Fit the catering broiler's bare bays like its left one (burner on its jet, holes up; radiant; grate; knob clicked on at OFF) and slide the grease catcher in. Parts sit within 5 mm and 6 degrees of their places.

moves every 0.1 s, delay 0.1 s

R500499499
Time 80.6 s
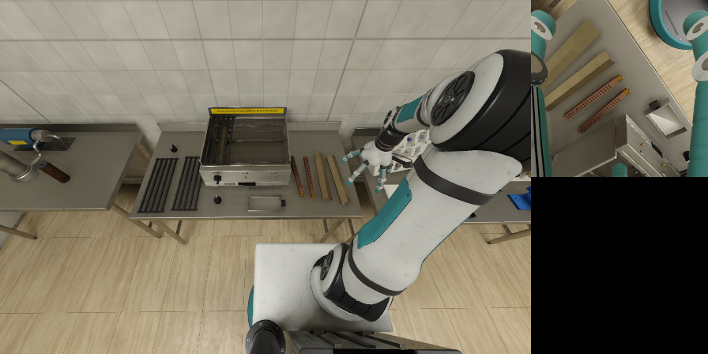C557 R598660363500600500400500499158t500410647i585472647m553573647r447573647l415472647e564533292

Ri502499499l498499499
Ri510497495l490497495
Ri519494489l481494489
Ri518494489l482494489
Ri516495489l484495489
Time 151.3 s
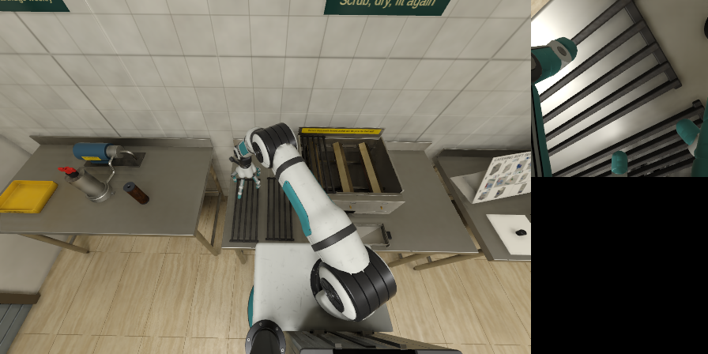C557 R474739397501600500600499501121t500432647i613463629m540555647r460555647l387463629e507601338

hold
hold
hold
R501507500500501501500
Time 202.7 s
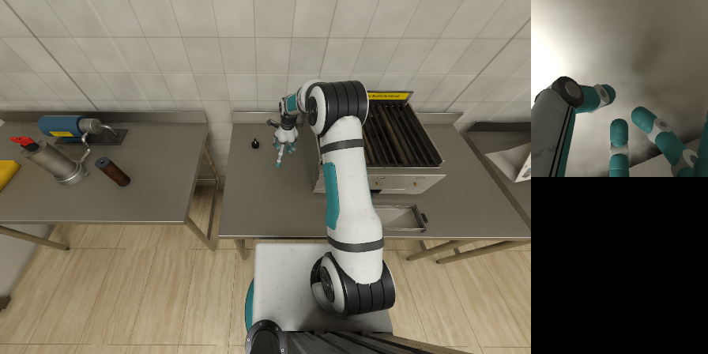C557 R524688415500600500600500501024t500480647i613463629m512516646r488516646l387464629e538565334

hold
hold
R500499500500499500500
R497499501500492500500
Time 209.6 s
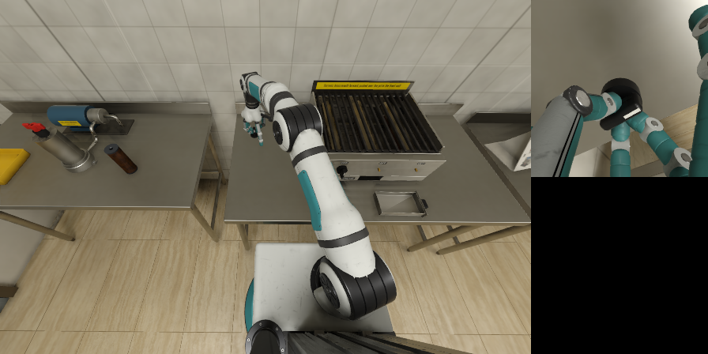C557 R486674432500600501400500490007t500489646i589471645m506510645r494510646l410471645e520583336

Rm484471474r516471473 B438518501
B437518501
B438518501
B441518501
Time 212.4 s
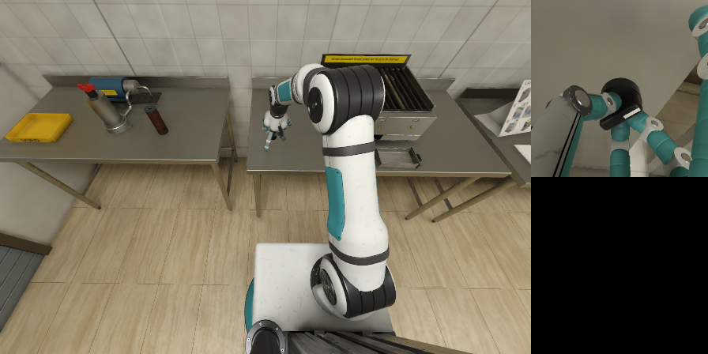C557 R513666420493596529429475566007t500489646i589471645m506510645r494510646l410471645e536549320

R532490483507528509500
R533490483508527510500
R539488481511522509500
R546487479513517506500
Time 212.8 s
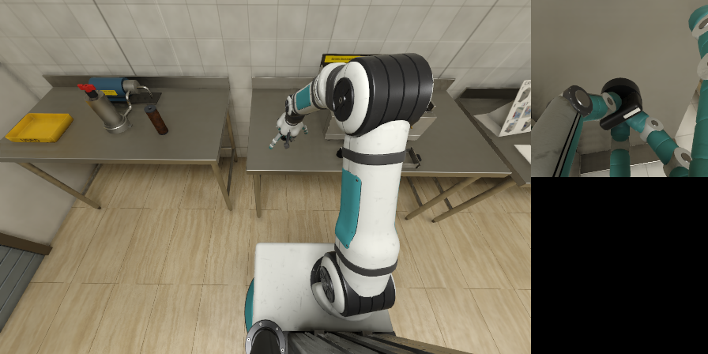C557 R528662413494590544463457583007t500489646i589471645m506510645r494510646l410471645e543540309

R553488478515514503500
R558489478516512501500
R561491481517512500500
R562493485517513499500
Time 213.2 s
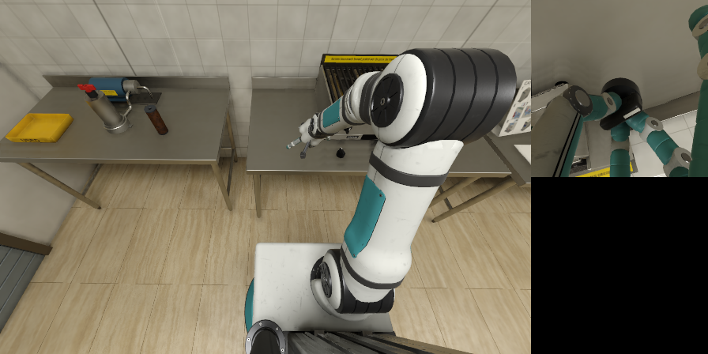C557 R552657406501576565482437575007t500489646i589471645m506510645r494510646l410471645e550533297

R561497489516514501500
R556498492516515506500
R547500495515516513500
R540501497514516519500
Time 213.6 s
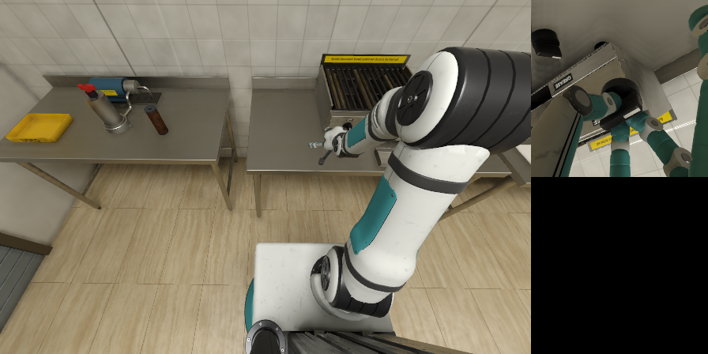C557 R576656403510560579505420560007t500489646i589471645m506510645r494510646l410471645e557534297

R538503498514515522500
R539503500514515523500
R539504501515514524500m487470474r513470474
R539505502515512525500
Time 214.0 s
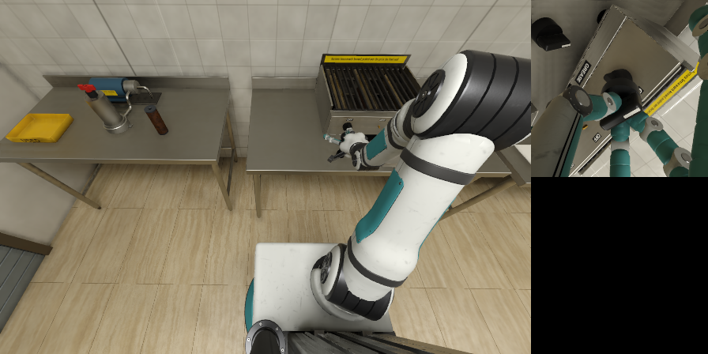C557 R593657404510546588545419537007t500489646i589471645m506510645r494510646l411471645e567539304

R540506503515511525500
R541506503515510525500
R542507503515508525500
R543507504515507526500
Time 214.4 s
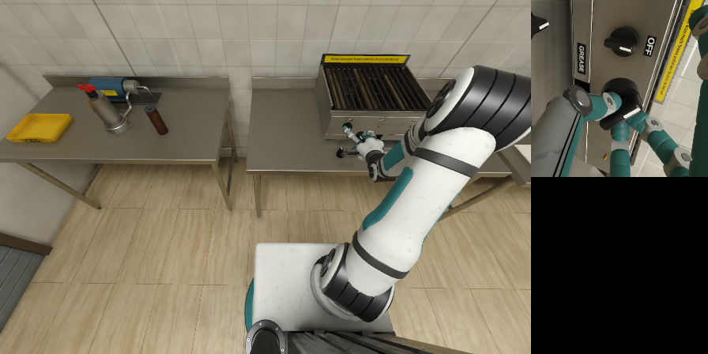C557 R611660406508530595578438513007t500489646i589471645m506510645r494510646l411471645e582549311

R544507504515506527500
R545507505515504527500
R545509506515502526500
R543510508514500526500
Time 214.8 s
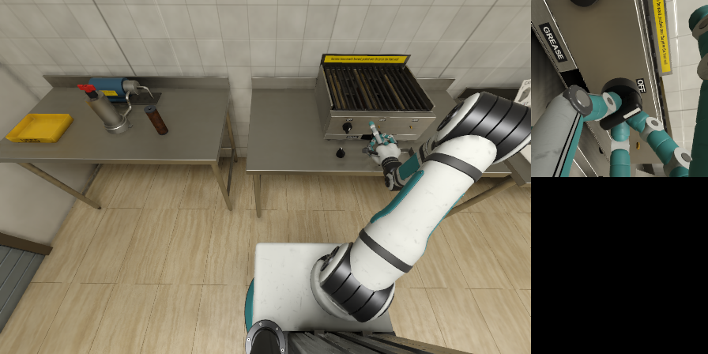C557 R630663410506511599597474498007t500489646i589471645m506510645r494510646l411471645e598564316

R530512513511497522500
R515513515508496516500
R504508510504497509500
hold
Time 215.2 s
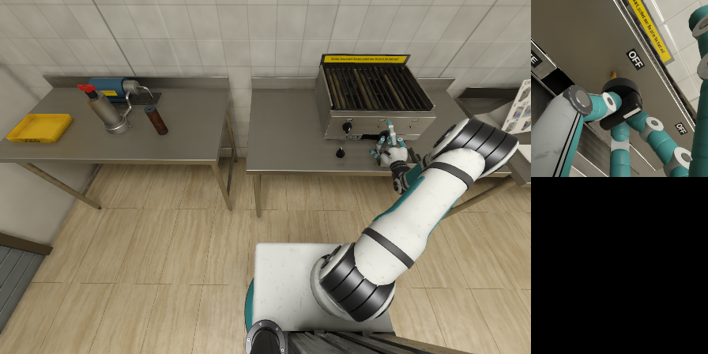C557 R639668415499500600600500501007t500489646i589471645m506510645r494510646l411471645e606578319

hold
hold
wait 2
R498499500
R497499500m488470475r512469474
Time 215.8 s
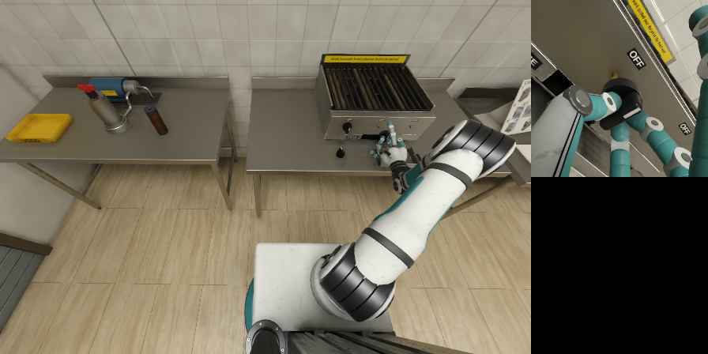C557 R639668415499500600600500501007t500489646i589471645m506510645r494510646l411471645e606577319

hold
R499499499501500500500
hold
hold
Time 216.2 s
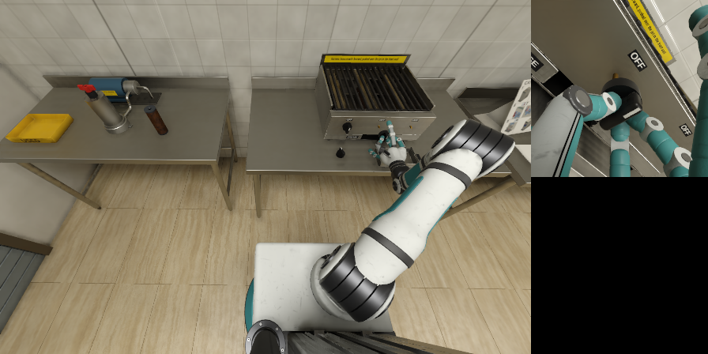C557 R638668415499500600600500501007t500489646i589471645m506510645r494510646l411471645e606578319

R499500508500501500500
R498503517
R498503519500501500500
R499502517
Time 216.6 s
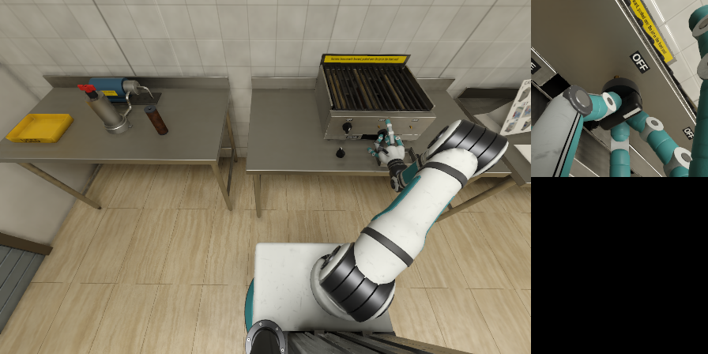C557 R638669420500500600600500500007t500489646i589471645m506510645r494510646l411471645e604580322

R499500513
R500499510
R500499509
R499499509
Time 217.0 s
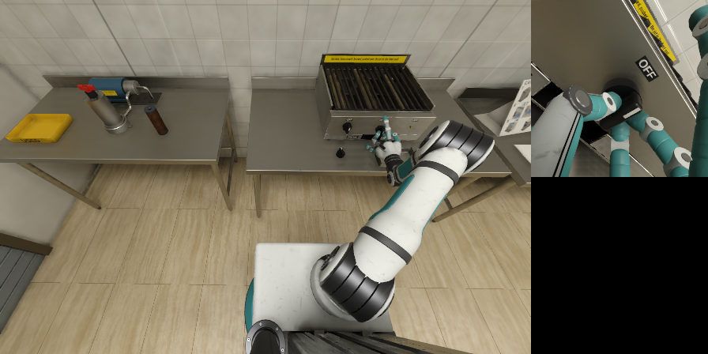C557 R638670426501500600600500499007t500489646i589471645m506510645r494510646l411471645e603583324

R499499510
R500499510
R500499510
R500499513
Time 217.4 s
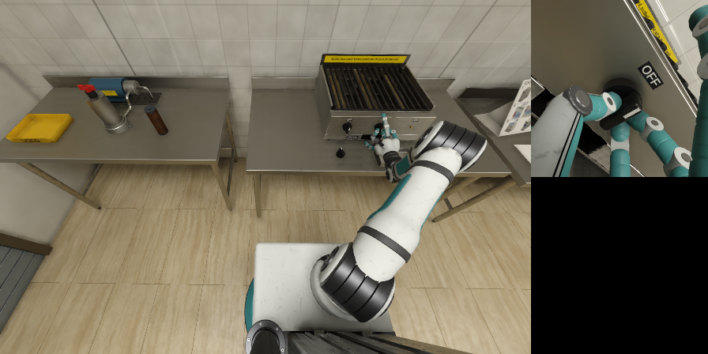C557 R638670430500500600600500500007t500489646i589471645m507510645r494510645l411471645e603584326

R500499517500501499500t500535468m481473473r519473473
R501499520
R501499520
hold
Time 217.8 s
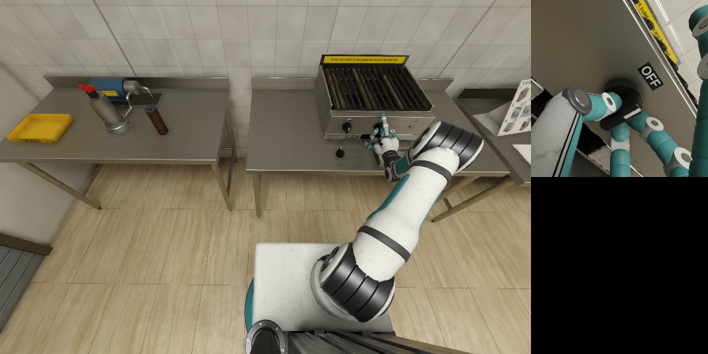C557 R638670432500500600600500500007t500489645i589471645m506510645r494510645l411471645e603585328

hold
R501499513
R500499507
R500499501
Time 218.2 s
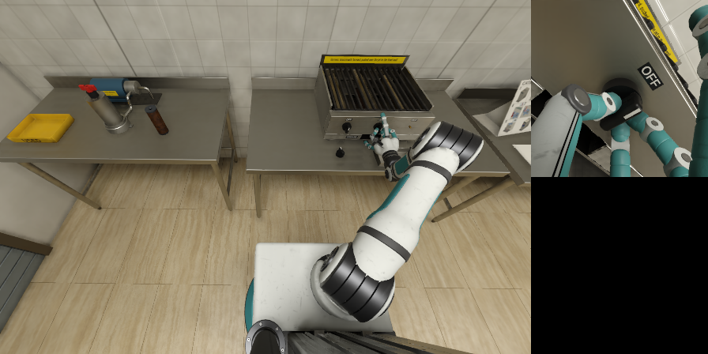C557 R638670432501500600600500499007t500489645i589471645m506510645r494510645l411471645e603584328

R500499496
R499499496
hold
hold
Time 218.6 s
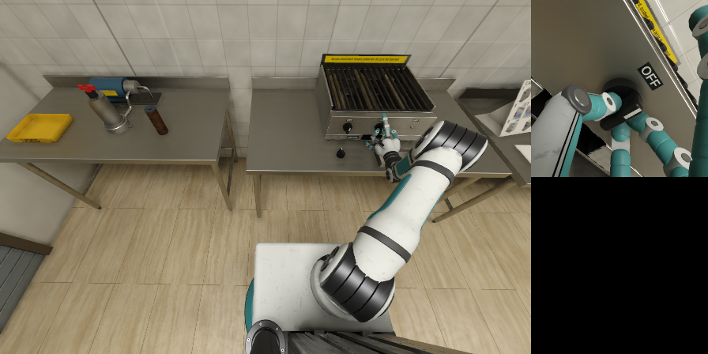C557 R638670429501500600600500499007t500489645i589471645m506510645r494510645l411471645e602583325

R499499498t500520487m490485489r510485489
R499499499t500501500m500499500r500499500
Rt500499500m500501500r500501500
R499499498m500500499r500500499
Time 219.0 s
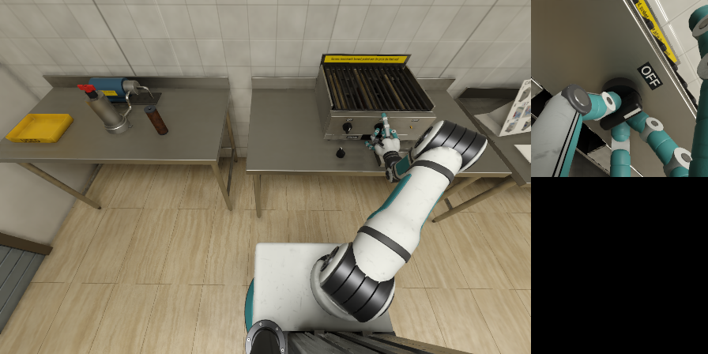C557 R638670430501500600600500499010t500487646i589471645m507511646r493511646l411471645e602584326

R500498493t500500499m500500499r500500499
R500497485t500500499i502499499m500500499r499500499l498499499
R499496479t500496499i503499499m503503499r497503499l497499498
R499495477t500492499i513496493m504505500r496505500l488496493
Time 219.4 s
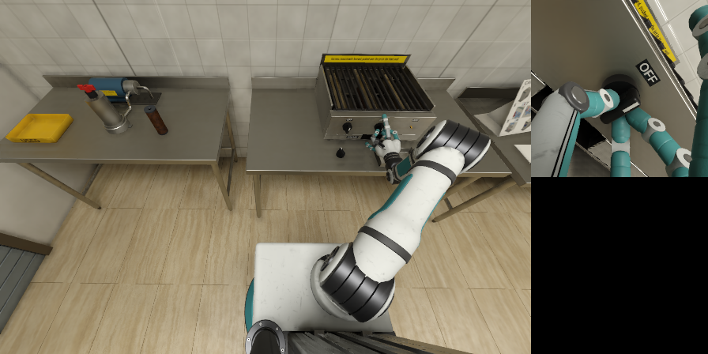C557 R638670425501500600600500499013t500486646i590471644m507512646r492512646l410471645e603581323

R499495478t500493501i516495490m505505501r496505501l487496492
R499496480i515495490l487496492
R499497488i510496492r498502501l488496491
Ri507497494l491497492
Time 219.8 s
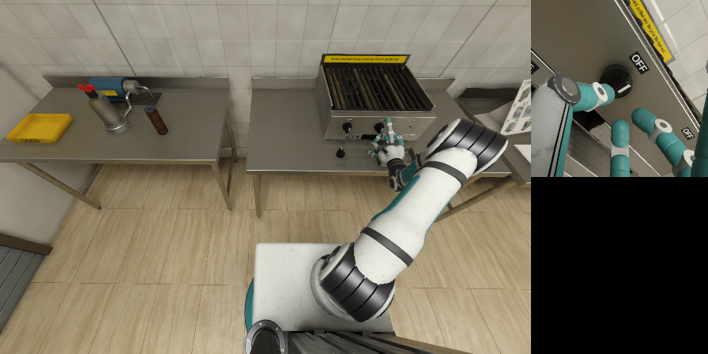C557 R638668417501500600600500499026t500478646i606466635m512517646r488517646l395466636e605577320

Ri505498496
Rl496499496
R499498499499500499500t500498500m502502500r498502500l498499498
R497495499495503494500t500494500m504505500r496505500
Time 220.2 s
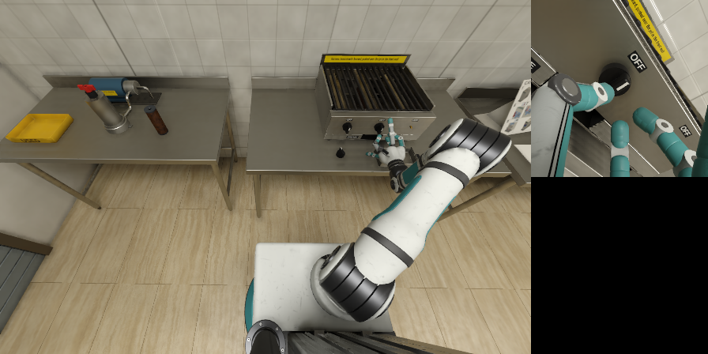C557 R638668417501500600600500499028t500478646i613463629m513517646r488518646l391465633e605577320

R494491498490507488500t500491500m505508500r494507500
R491488498485508484500t500489500m506509500r494509500l496499496
R490487498481508481500t500489500m507509500r493509500
R490486498479506480500t500489500m507510500r493509500
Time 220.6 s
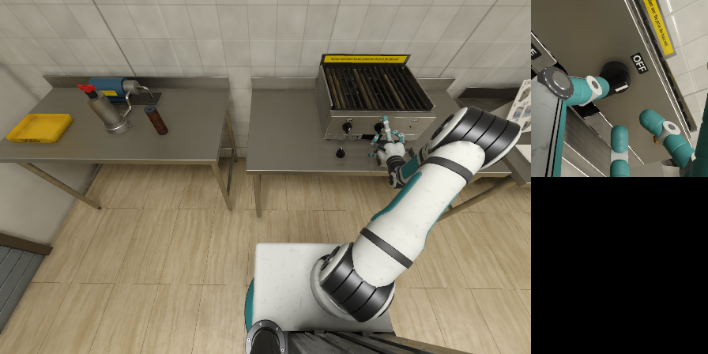C557 R636665416512516598597479491048t500467646i612463629m518525646r482526646l391465633e595563317

R490487499478504480500t500489500m507510500r493510500l498499498
R491488499478503480500t500489500m507510500r493510500
R490489499477501481500t500491500m506508500r494508500
R490489498476499482500l496499496
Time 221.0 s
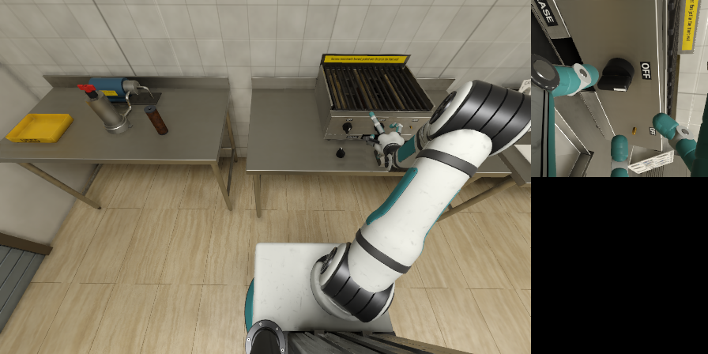C557 R632661416527540588585448498076t500454646i612463629m527537646r473537646l391465633e582550313

R490490498476498483500r498503500
R490492499478497487500
R490493499481496493500
R489494498482496501500
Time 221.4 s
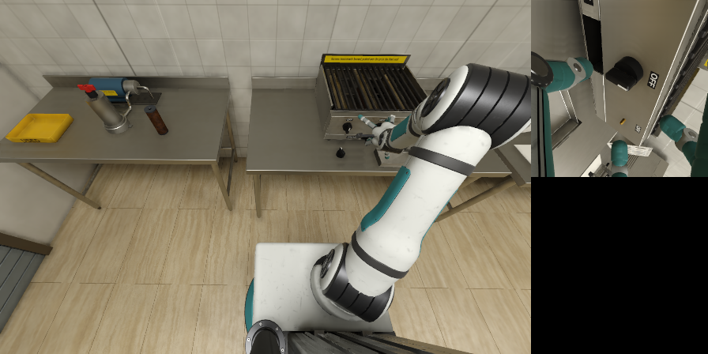C557 R628658415535560572571433522084t500450646i612463629m529540646r471541646l391465633e574544309

R487494498482497507500
R486497497481498509500
R485500497481497509500
R486502498480491505500
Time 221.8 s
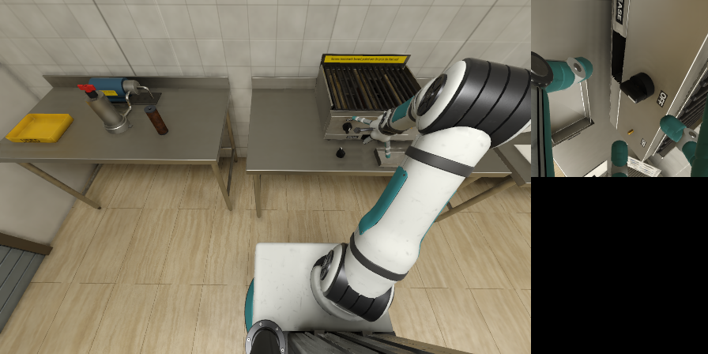C557 R622657413526581553575448542084t500450646i612463629m529541646r471541646l391465633e571543309

R489504498480484501500
R490505498481479500500
R491505498483477499500
R491506498483476499500
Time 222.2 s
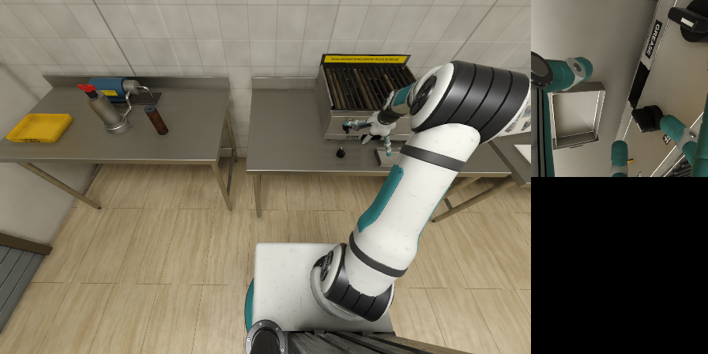C557 R617659412514594532560466572084t500450646i612463629m529541646r471541646l391465633e572547314

R492507499483475500500
R493508499484475502500
R493508499485475503500
R493507499488478504500
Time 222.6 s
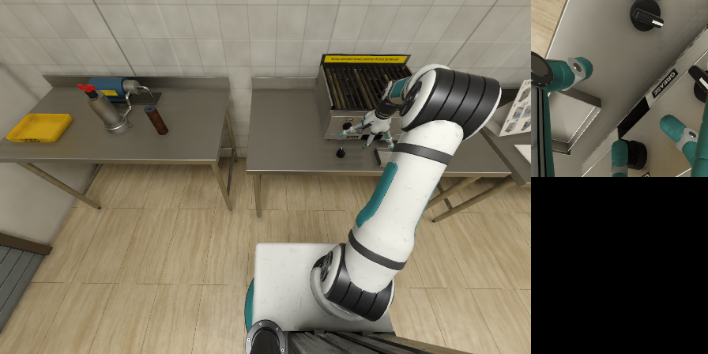C557 R613663411505599512527487595084t500450646i612463629m529541646r470541646l391465633e575554322

R493504499490483504500
R488496500494490502500
R480490503
R471492504
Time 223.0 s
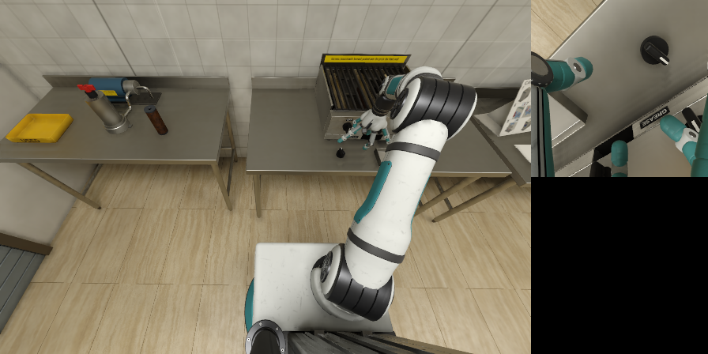C557 R608663411500600500506500600084t500450646i612463629m529541646r470541646l391465633e573557325

R468501505
R479522503
R493540501
R500538500
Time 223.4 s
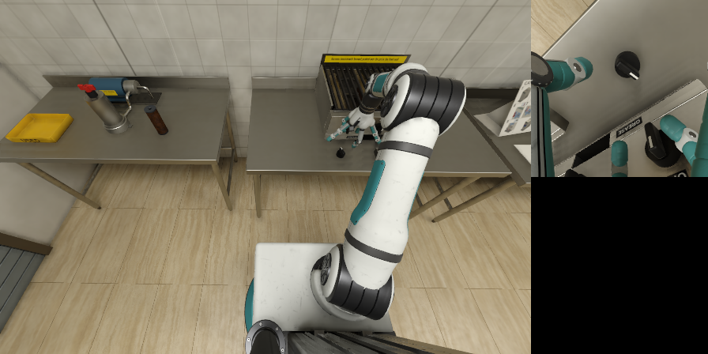C557 R598669413500600500506500600084t500450646i612463629m529541646r471541646l391465633e571560328

R501525499
R501512498
hold
R500499499
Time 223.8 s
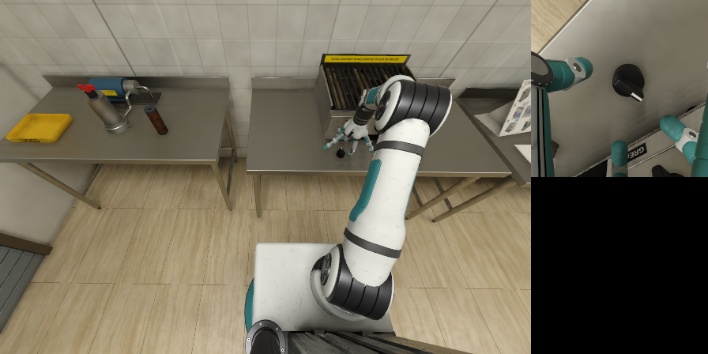C557 R598679413500600500507500600084t500450646i612463629m529541646r471541646l391465633e571563330

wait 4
R501499499
hold
hold
hold
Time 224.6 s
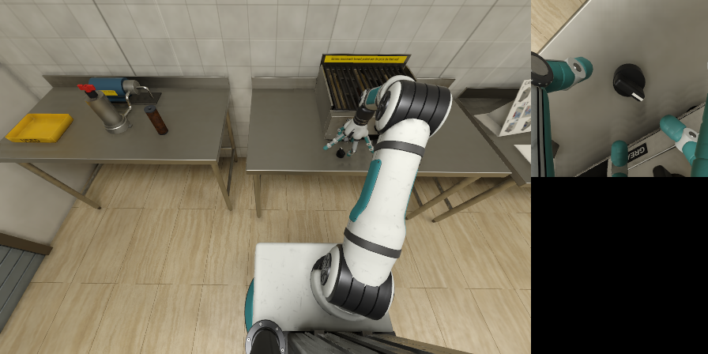C557 R598679413500600500507500600084t500450646i612463629m529541646r471541646l391465633e571563330

R499508499500501500500
R499517499500502500500
R500520499
R500518499501501500500
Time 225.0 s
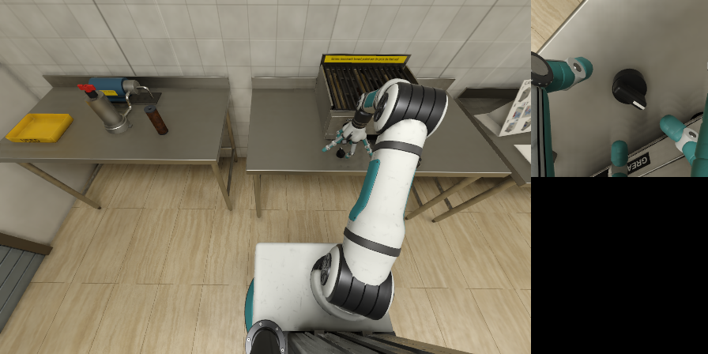C557 R598685413500600500508500600084t500450646i612463629m529541646r471541646l391465633e572566332

R500517499
R500516499
R500515499
R500513499t500501500m499499500r501499500
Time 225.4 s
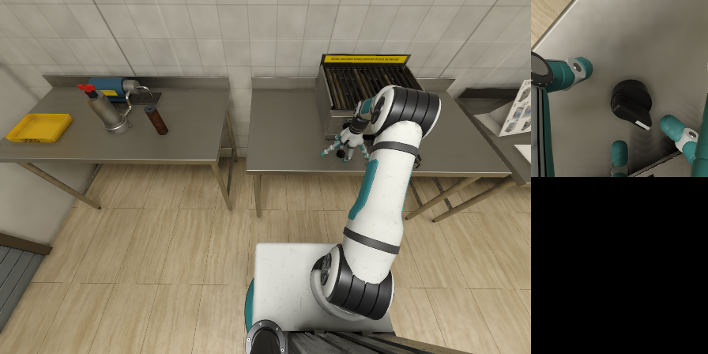C557 R598693413500600500509500600084t500450646i612463629m529541646r471541646l391465633e573569334

R500507500t500505500m497496500r503496500
R500503499t500508500m495493500r505493500
R500500499t500510500m494492500r506491500
Rt500511500m494491500r507491500
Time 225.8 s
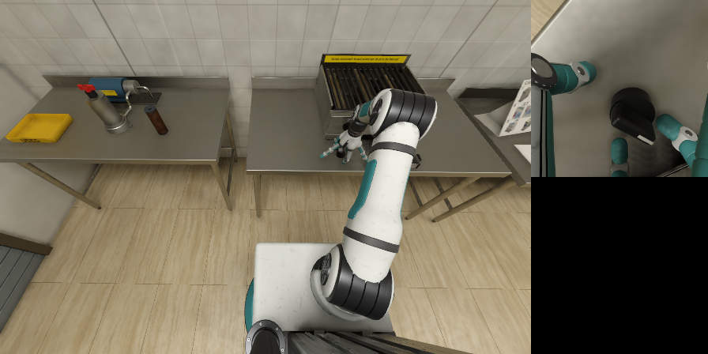C557 R598695413500600500509500600070t500457646i612463629m525535646r475535646l391465633e573571335

Rt500511500m494491500r507490500
Rt500511500m494491500r507490500
Rt500511500m493491500r507490500
Rt500510500m493491500r506491500
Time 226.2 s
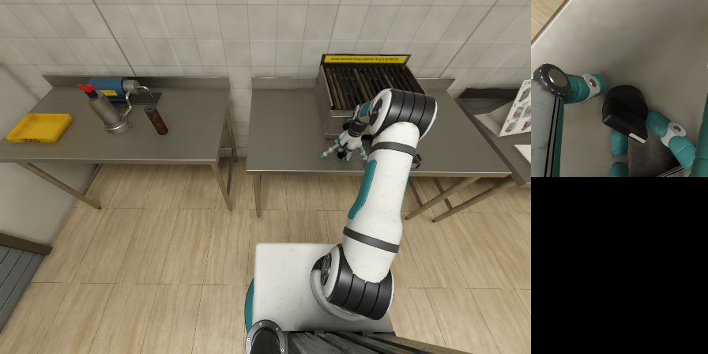C557 R598695413500600500509500600043t500471647i612463629m518525646r483524647l391465633e573571335

Rt500503499m499498499r502498499
Rt500507496i498501502m497494497r504495497l498499498
Rt500513493i495502505m494490494r507491494l501500501
Rt500515492i493503506m492489494r508490494l504501504
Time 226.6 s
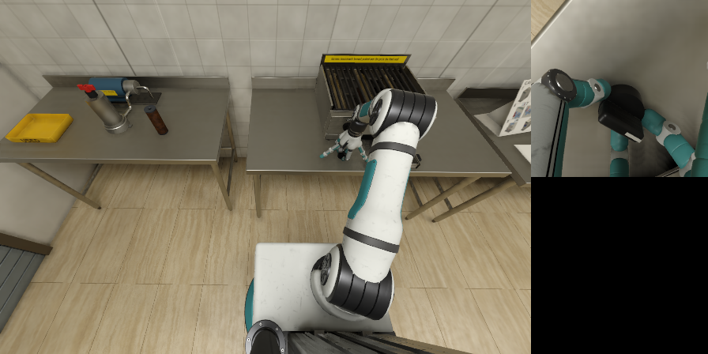C557 R598695413500600500509500600037t500474646i611464631m517523646r485521646l392465634e573571335

Rt500515493i493502506m491488494r508489494l506502504
Ri494502505l506502504
Rt500510496i494502505m494491496r505493497l506502504
Rl507502504
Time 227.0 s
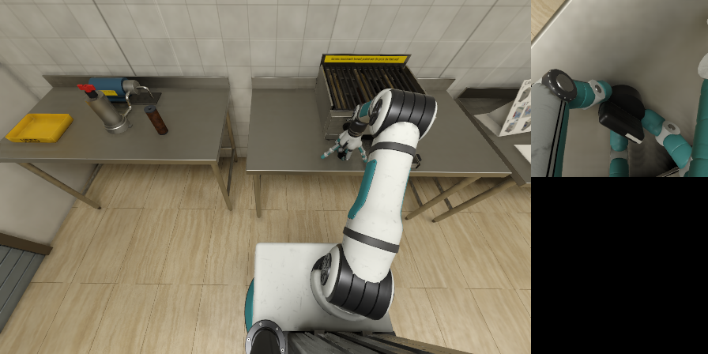C557 R598695413500600500509500600037t500475646i603467638m516523646r485520646l399467639e573571335

R500497499l507502504
R499489496500499500500r506494496l507502504
R497483491m495491496l507502504
R496490487500499500500
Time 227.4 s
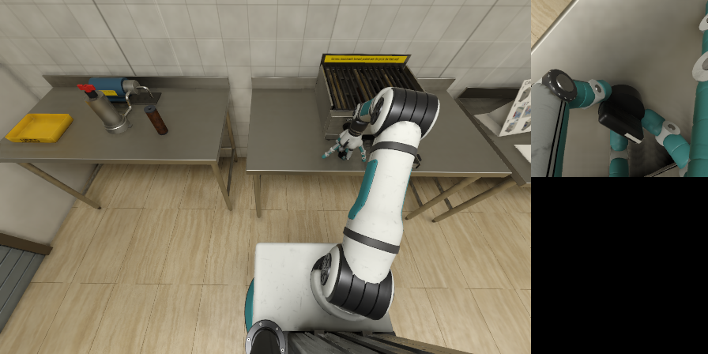C557 R597691411500600500508500600037t500474646i600467640m516523646r485520646l407470643e572567333

R496502487500498500500
R497508492
R499508497
R500507499
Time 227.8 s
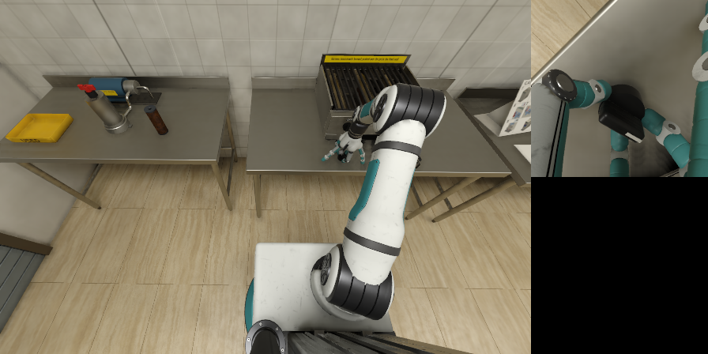C557 R596694408500600500506500600037t500474646i600467640m517522646r485520646l410471645e572566332

R500506499t500508497m495494497r504496498
Rt500503499m498498499r501498499
Rt500499500m501500500r500501500
R500499499m501500500
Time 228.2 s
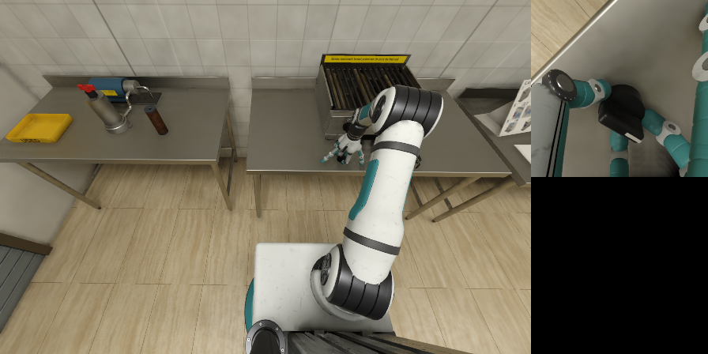C557 R596695408500600500506500600039t500473646i600467640m517523646r484521646l410471645e572567333

Rt500499500m501500500r500501500
Rm500501500r499501500
Rt500497500m502503500r498502500
Rt500493500i504499497m504506500r496505500l492498496
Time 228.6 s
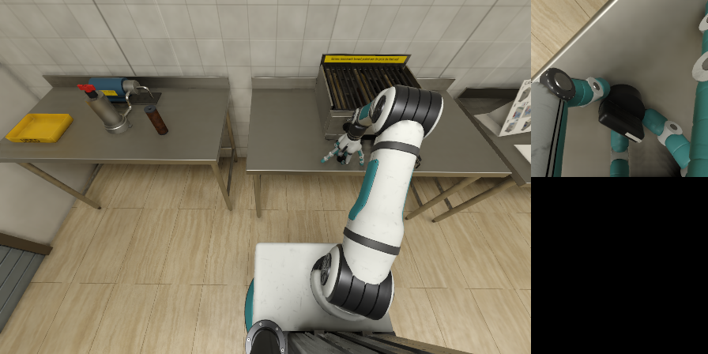C557 R596695408500600500506500600042t500472647i600467640m518525647r484522646l410471645e572567333

Ri506498495m503505500r496505500l487496492
Ri506498495m501502500r497504500l484495489
Ri507497494l486495489
Ri507497494l490496492
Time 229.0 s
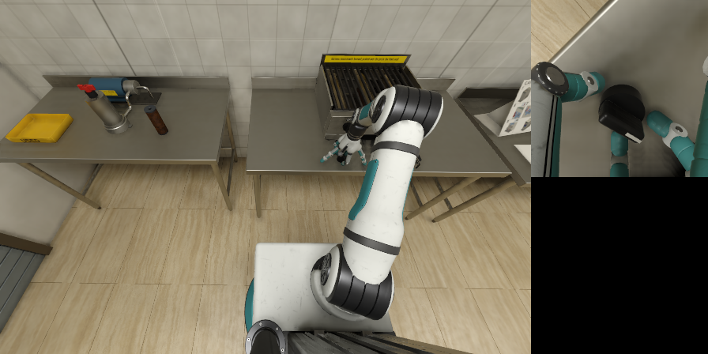C557 R596695408500600500506500600053t500465647i607465635m521529647r480527646l395466635e572567333

R500498499i506498495r499501500l494498495
R500490499l496499497
R500481499i502500498
R500471499
